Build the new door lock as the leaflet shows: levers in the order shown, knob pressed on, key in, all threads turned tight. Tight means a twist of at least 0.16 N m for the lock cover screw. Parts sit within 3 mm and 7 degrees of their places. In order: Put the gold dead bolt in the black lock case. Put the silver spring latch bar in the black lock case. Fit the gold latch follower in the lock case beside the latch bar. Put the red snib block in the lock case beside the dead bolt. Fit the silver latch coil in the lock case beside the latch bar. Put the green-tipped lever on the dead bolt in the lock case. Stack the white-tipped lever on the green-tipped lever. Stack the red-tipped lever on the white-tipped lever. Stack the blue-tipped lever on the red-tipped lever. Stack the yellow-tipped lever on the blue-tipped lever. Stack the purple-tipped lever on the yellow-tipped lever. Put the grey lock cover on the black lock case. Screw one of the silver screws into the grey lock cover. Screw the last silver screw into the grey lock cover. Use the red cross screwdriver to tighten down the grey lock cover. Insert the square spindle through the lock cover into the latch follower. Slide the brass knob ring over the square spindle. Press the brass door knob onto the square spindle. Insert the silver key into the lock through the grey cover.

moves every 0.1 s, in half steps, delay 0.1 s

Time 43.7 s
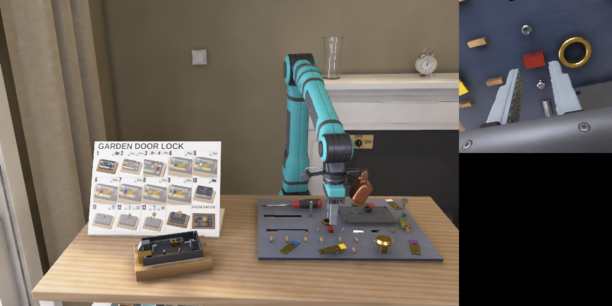C519 R570661541500600500507500600030

R498498502
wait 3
R498518502
R496536502
R496546502
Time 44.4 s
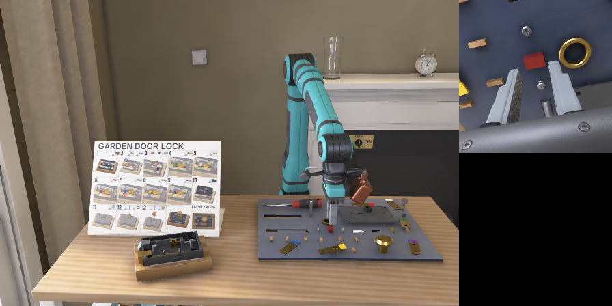C519 R570661541500600500507500600030

R498538500
R500522502
R500508502498500500470
R500500502
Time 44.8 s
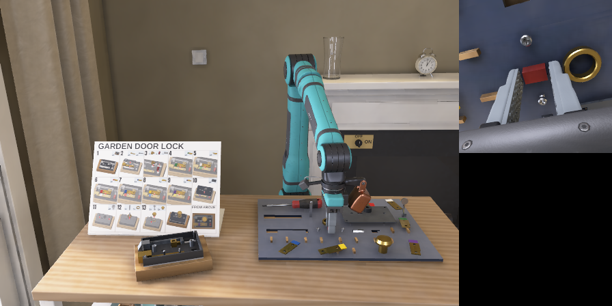C519 R569668541500600500507500600030

hold
hold
R500496502
R500488502
R500474502
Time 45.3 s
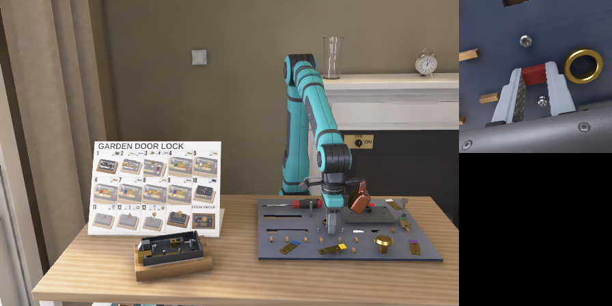C519 R569669541500600500507500600023

R496448500
R490422499500498500500
R467404490500496500500
R441402482500494500500
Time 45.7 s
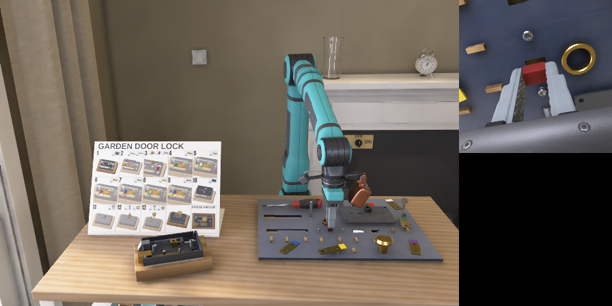C519 R569662541500600500507500600023

R406424469500492500500
R382450462500490502500
R364476457500488502500
R359490455500488502500
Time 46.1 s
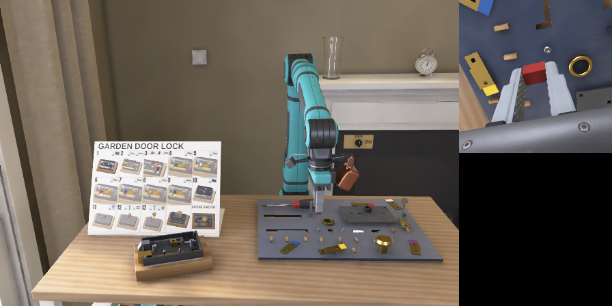C519 R555648537501600500502500600023

R356498454500488502500
R357500455500488502500
R358500455500488502500
R358500454500488502500
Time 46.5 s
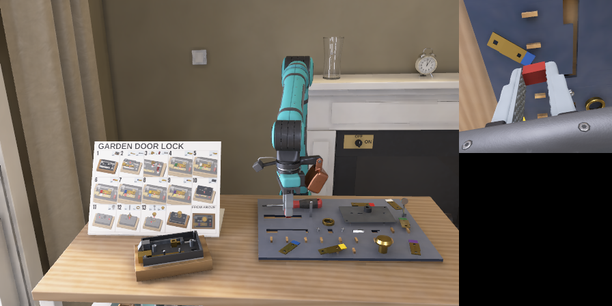C519 R531647529501600500495500600023

R357498453500488502500
R358500453500488502500
R356500454500488502500
R359502454500488502500
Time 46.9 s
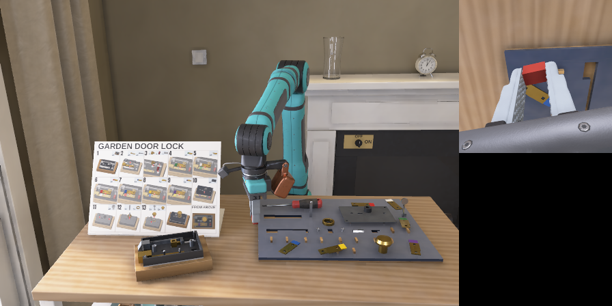C519 R507646520501600500487500599023

R357506455500488502500
R362510455500490502500
R373518460500492502500
R395526467
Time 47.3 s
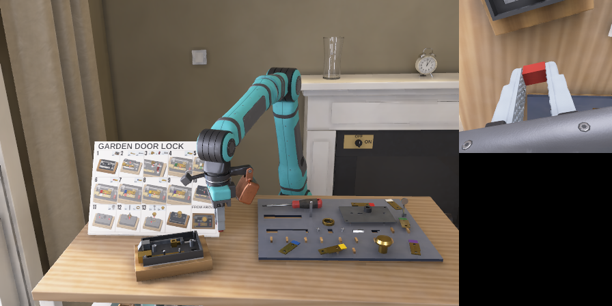C519 R485647513501600500481500598023

R429532477
R464532488
R489522495
hold
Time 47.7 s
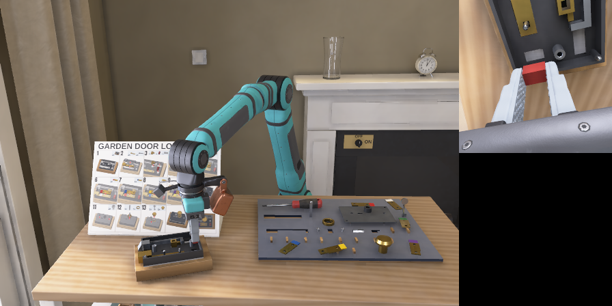C519 R467653507501600500478500598023

hold
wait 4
R503496503
hold
hold
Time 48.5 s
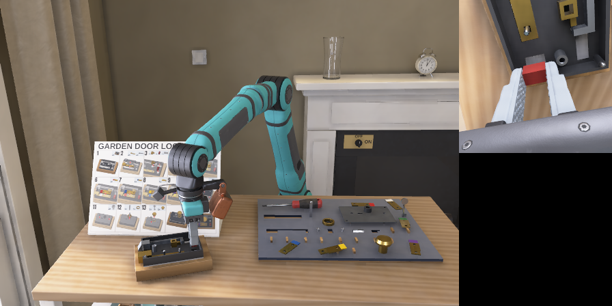C519 R467654507500600500478500598023

R504498501
R504500501500500498500
R504504501
R502508502
R502510502
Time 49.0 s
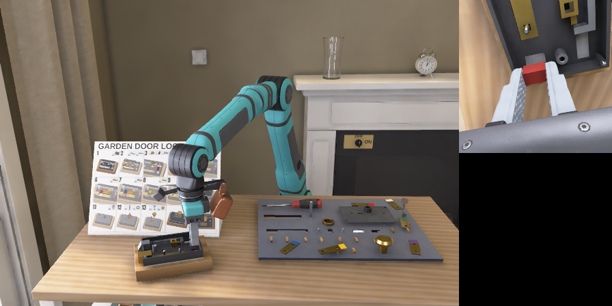C519 R468655507501600500478500598023

R502510502
R502510502
R502510502
R502512502
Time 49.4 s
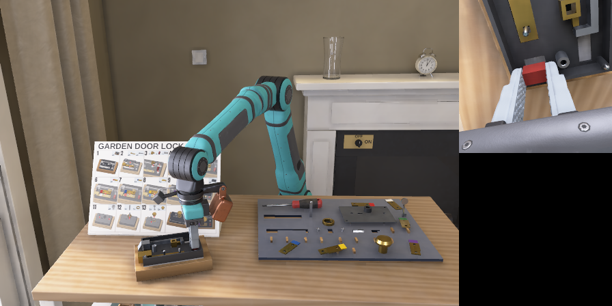C519 R467657507501600500478500598023

R502512500
R502512500
R502510500
R502508502
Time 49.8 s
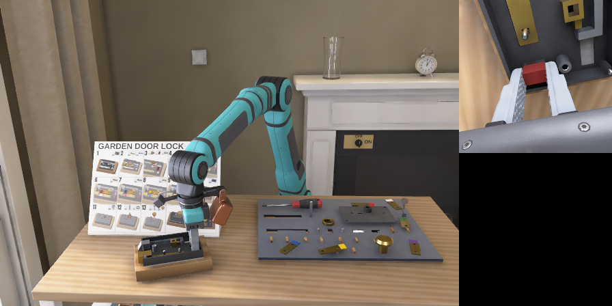C519 R467660507501600500478500598023

hold
hold
hold
R502498500500500500510
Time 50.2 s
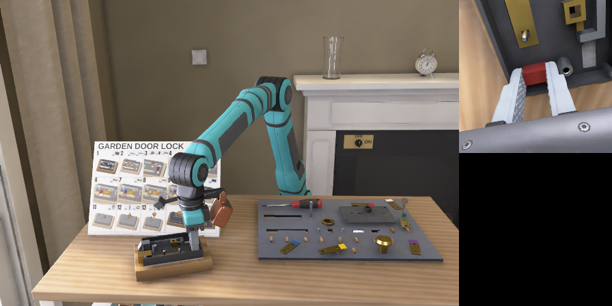C519 R467661507501600500478500598023

R502498500500500500503
R502488500
R502468502
R512446509
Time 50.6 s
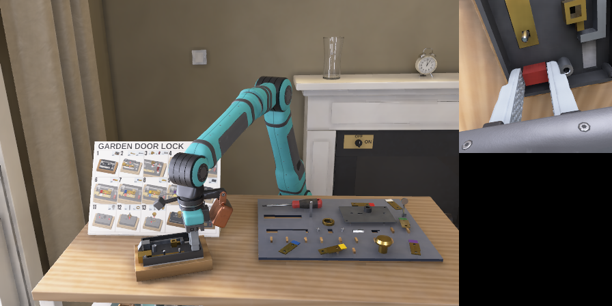C519 R467661507501600500478500598026

R528432523
R558440542500504500500
R587462562500506500500
R614484570500508500500
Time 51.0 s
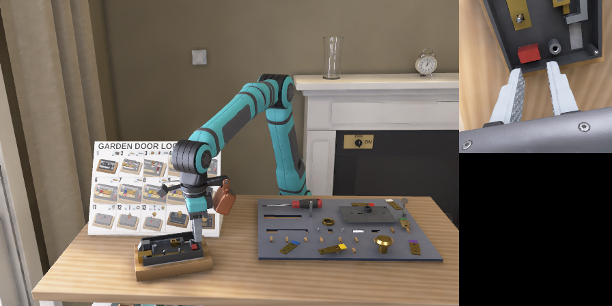C519 R470653509501600500479500598026

R629494569500508500500
R639496559500510500500
R643498550500510500500
R647498540500510500500
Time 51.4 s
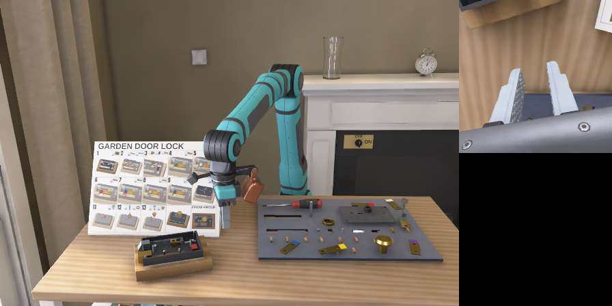C519 R492650521500600500484500599026

R646498535500510500500
R649496532500510498497
R650496529500510498500
R650496527500510498500
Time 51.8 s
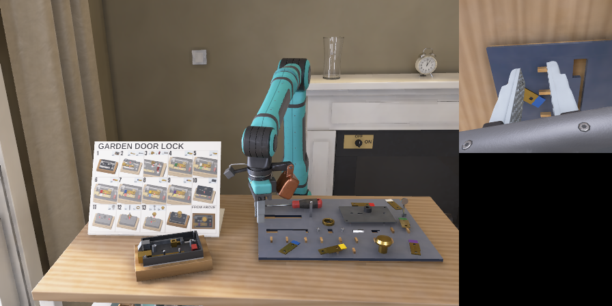C519 R517650528500600500490500600026

R650498525500510498500
R649498524500510498500
R649498524500510498500
R649498526500510500500
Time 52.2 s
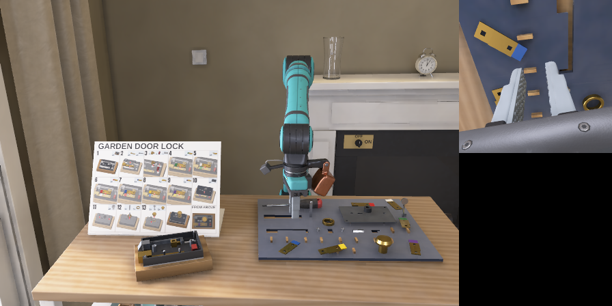C519 R542650532500600500496500600023

R649500525500510500500
R650506525500510498500
R648514525500510498500
R635530521500508498500
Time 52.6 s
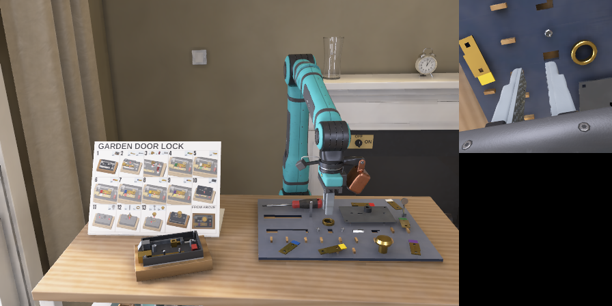C519 R568650537499600500502500600023

R613544520
R579554514500502498500
R543552508
R516538503
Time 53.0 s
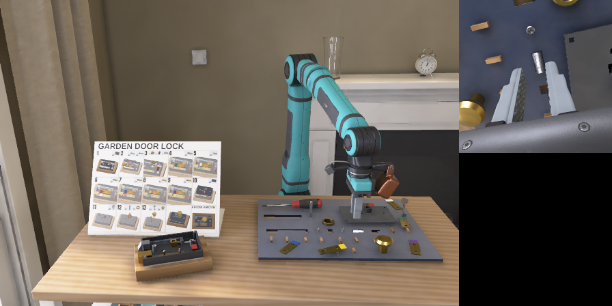C519 R589657540499600500506500600023

hold
R500504500
hold
hold
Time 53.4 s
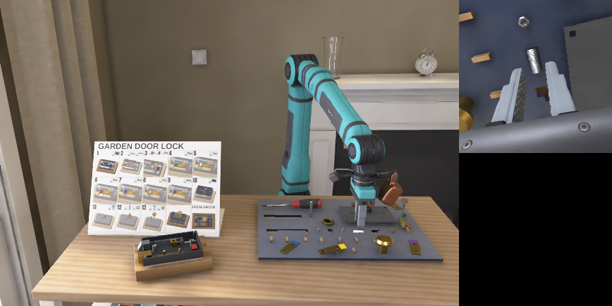C519 R591662540500600500506500600023

hold
hold
R496498502
hold
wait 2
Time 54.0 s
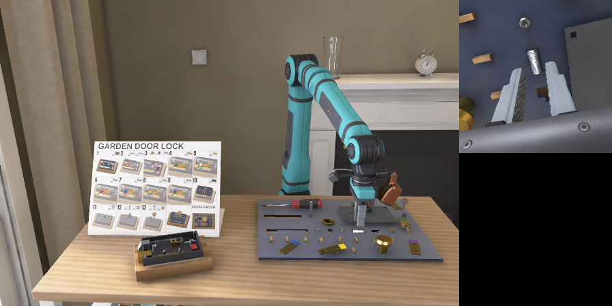C519 R590662540500600500506500600023

hold
R498516502
R498532502
R498540502
R498532502
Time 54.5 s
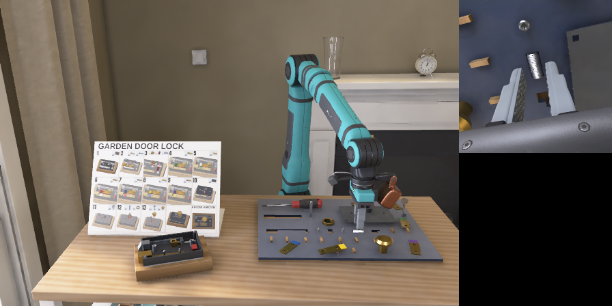C519 R590666540500600500506500600023

R498518502
hold
hold
R500498502500500500477
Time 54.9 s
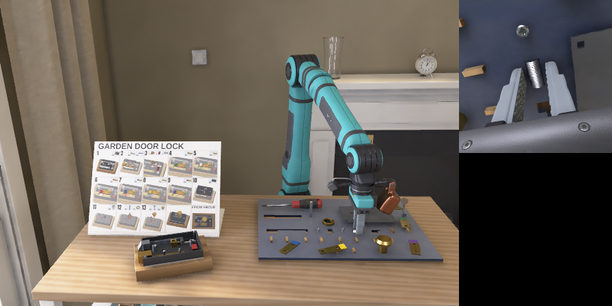C519 R590669540500600500506500600023

hold
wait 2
R500496502
R500486502
R498472502
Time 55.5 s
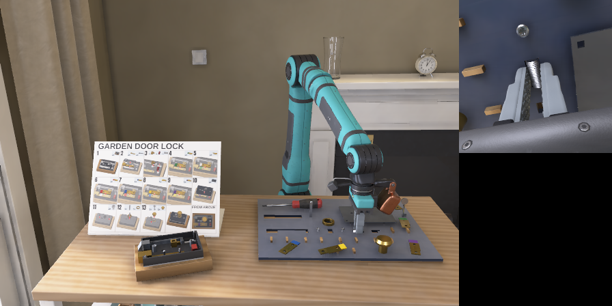C519 R590669540500600500506500600013

R494442500
R484416499
R458398495498496500500
R427402492500494500500
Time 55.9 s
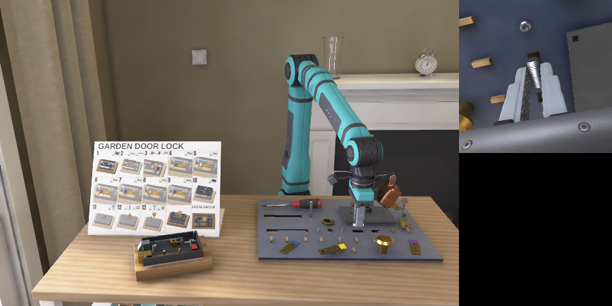C519 R589661540500600500506500600013

R391428486500492500500
R365456482500492500500
R349480479500490500500
R344492479500490502500
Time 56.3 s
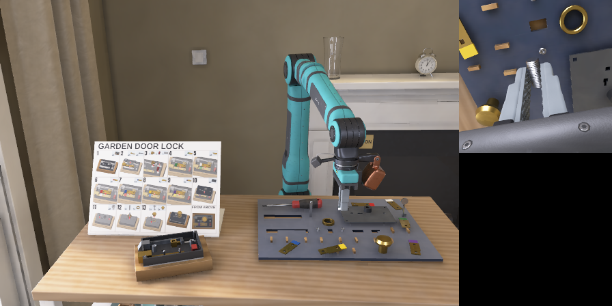C519 R574648538501600500502500600013

R344498479500490502500
R344500480500490502500
R344500480500490502500
R343500479500488502500
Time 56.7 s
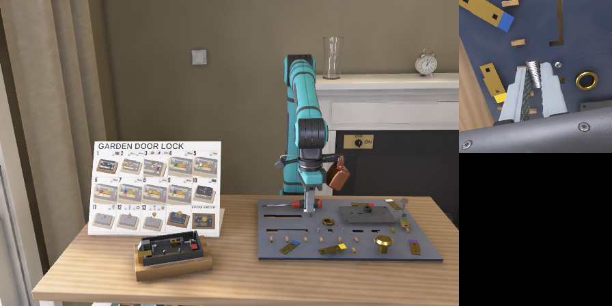C519 R547647534501600500496500600013

R343498479500488504500
R343500478500490504500
R343500479500490502500
R343500479500490502500
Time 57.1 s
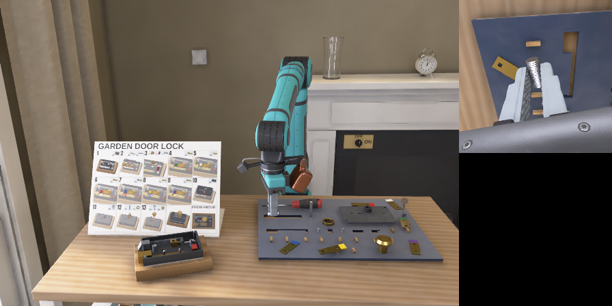C519 R520647530501600500489500599013

R344500477500490502500
R346500478500490502500
R346504478500490502500
R347510480500490502500
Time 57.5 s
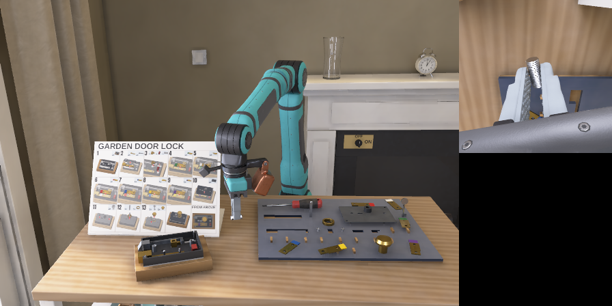C519 R494647526501600500483500599013

R359518480
R379526484500496502500
R419534489
R454536494
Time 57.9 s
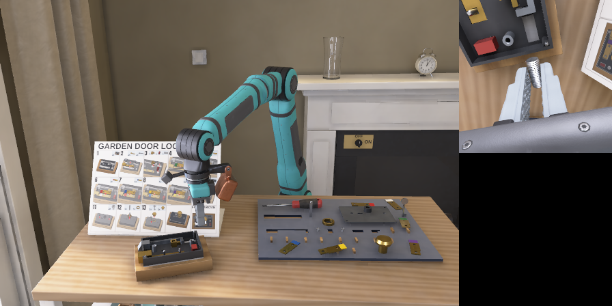C519 R469650522501600500479500598013

R484524499
hold
hold
hold
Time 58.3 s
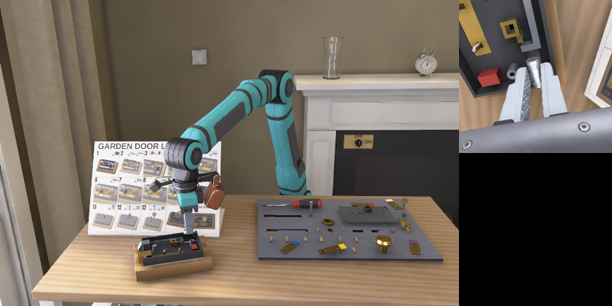C519 R463655522500600500478500598013

hold
hold
R504498501
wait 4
R504500501
R504502501
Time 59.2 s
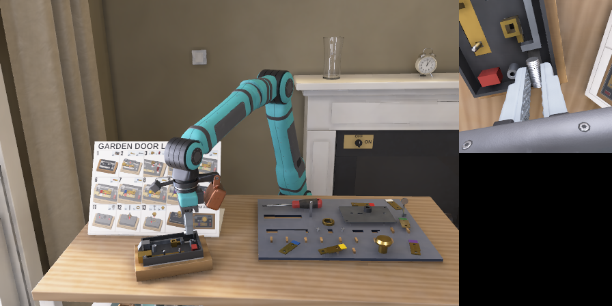C519 R463655521500600500478500598013

R502506500
R502508502
R502510502
R502510502
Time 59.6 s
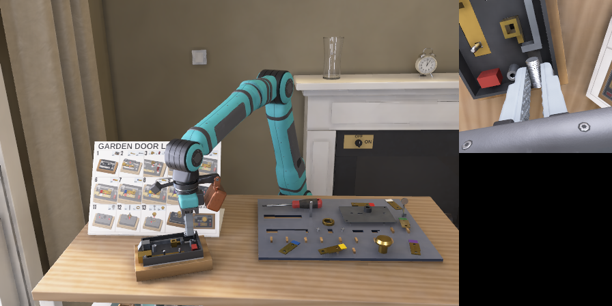C519 R463656521500600500478500598013

R502510502
R502512502
R502512502
R502510500
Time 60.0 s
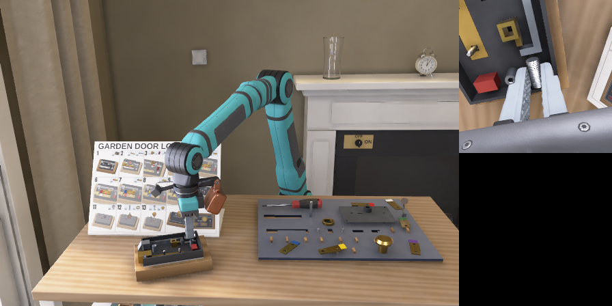C519 R463658521500600500478500598013

R502510500
R502510500
hold
hold
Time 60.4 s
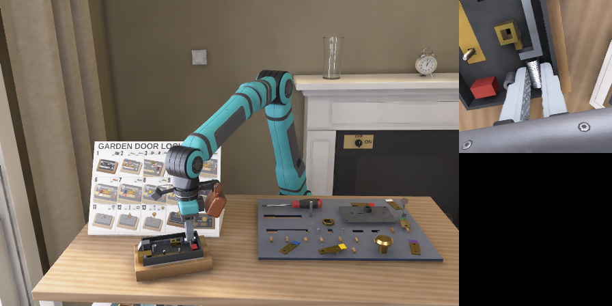C519 R463661521500600500478500598013

hold
R503500503500500500510
R503498503500500500503
R503486503
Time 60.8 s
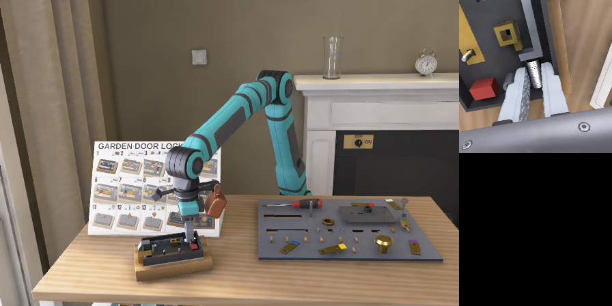C519 R463661521500600500478500598020

R502464502
R512440503500502500500
R529422506500508500500
R567428511500518500503
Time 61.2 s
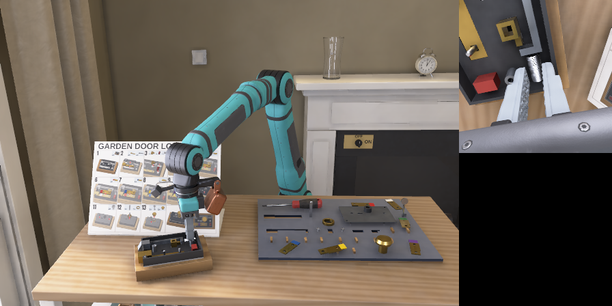C519 R463657521500600500479500598016

R607452516500528498500
R640478521500538498506
R656494523500546498500
R663498524500552498510
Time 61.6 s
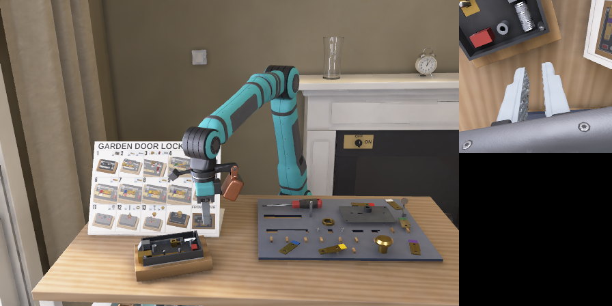C519 R479648523501600500493500600016

R662498524500558496500
R662498523498560494503
R662498524497562494500
R663498523498562494503
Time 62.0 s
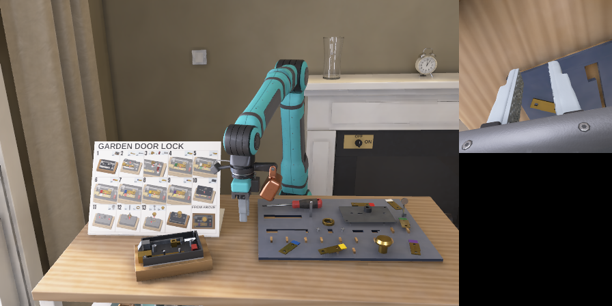C519 R506648527502600499526500597029

R664498523499564496500
R663498522498564496500
R663498523498564497500
R664498523496564495500
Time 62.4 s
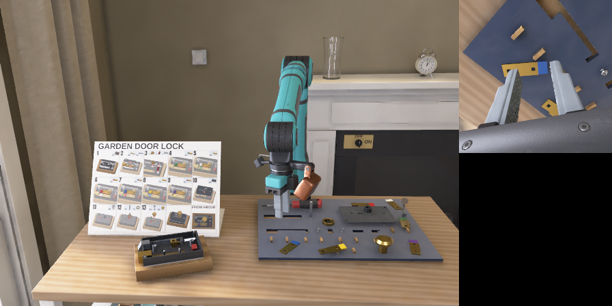C519 R531648530503600498556500583032

R663498523496562496500
R662498521496562496503
R662498522495562496500
R661498522496564495500
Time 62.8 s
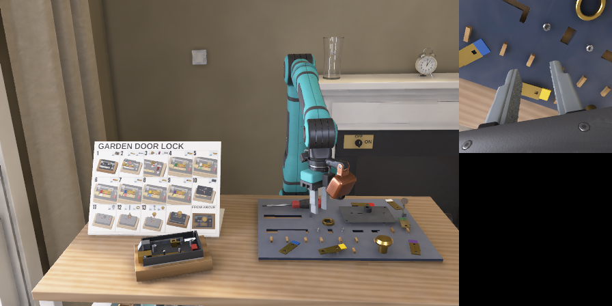C519 R562648535502600494585501553033

R661498522496564496500
R660500523497562497500
R660500523497560497500
R661506522496556497500
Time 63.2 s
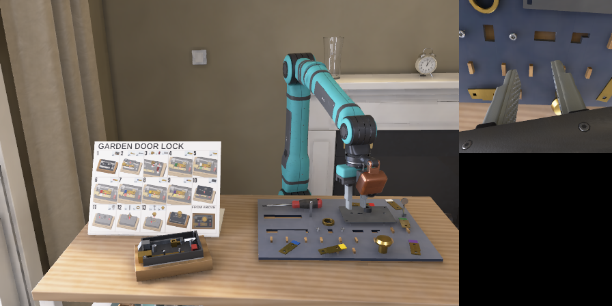C519 R590648538501600491598501517035

R659514522496552498500
R646532520498544498500
R624550517498534500500
R589560513500522498500
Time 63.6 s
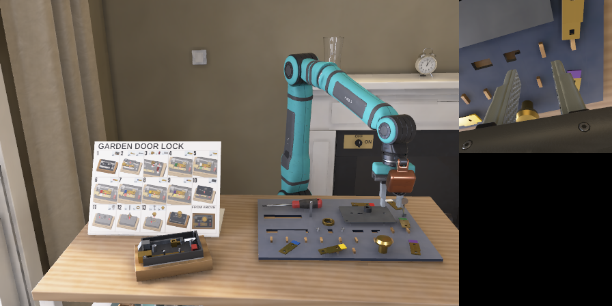C519 R617650542498599489599500486035

R551560508
R519544504500504498500
R502522501
hold
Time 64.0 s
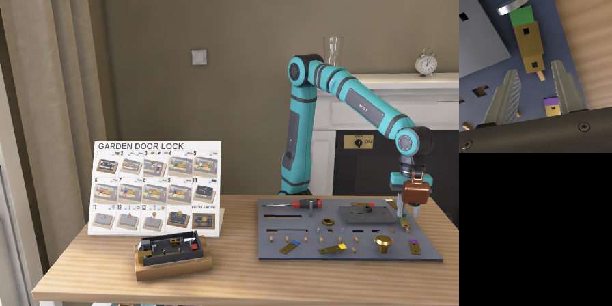C519 R628661543497599489597500476035

hold
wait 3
R494498501
hold
hold
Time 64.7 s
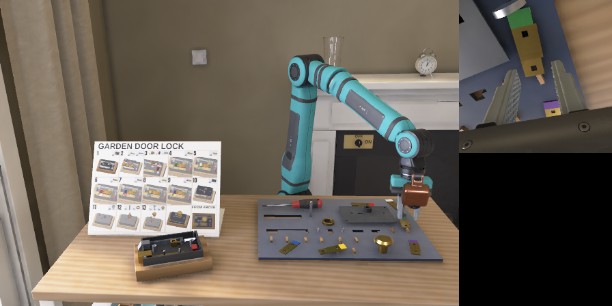C519 R628662543497599489597500476035

hold
hold
R498512500
R498526500
R498534499
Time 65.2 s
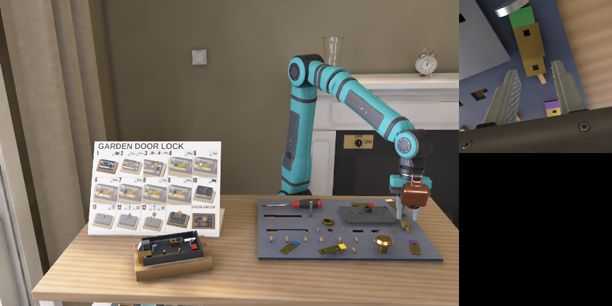C519 R628662543497599489597500476035

R498528499
hold
hold
hold
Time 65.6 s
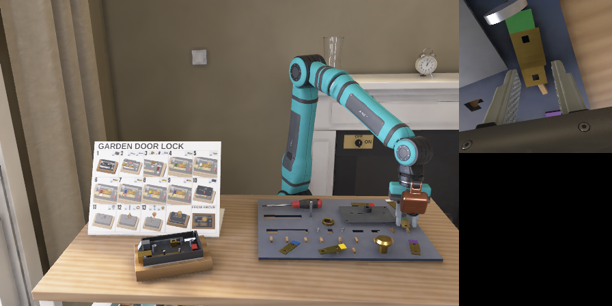C519 R628668543497599489597500476035

R499498502498500500465
hold
hold
hold
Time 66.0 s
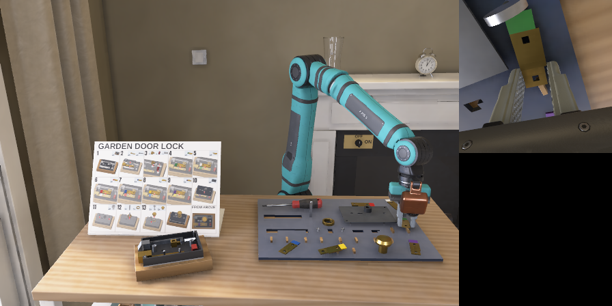C519 R628668543497599489597500476026

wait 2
R498486500
R498470500
R492440500500494500500
R479414497502488500500
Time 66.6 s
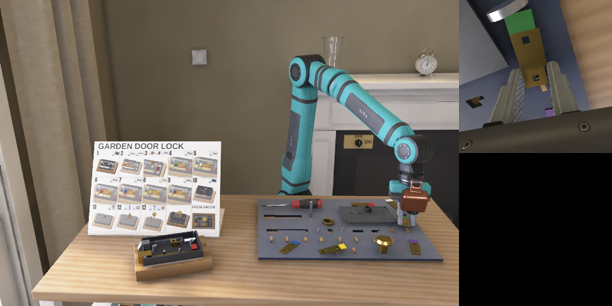C519 R628665543497599488597500476026

R444406491502480500500
R408418483502472500500
R375446474502462500500
R358472469502456500500
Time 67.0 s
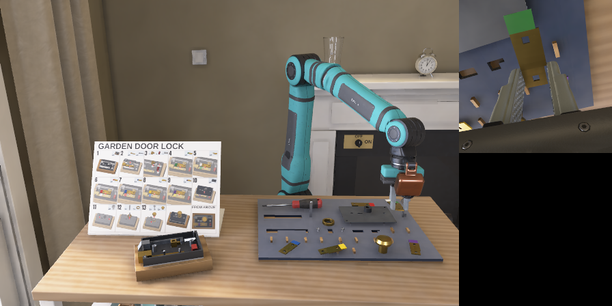C519 R617651541499599489599500489026

R349490466502450502500
R346496468502446502500
R344498468502442502500
R343498469504442503500
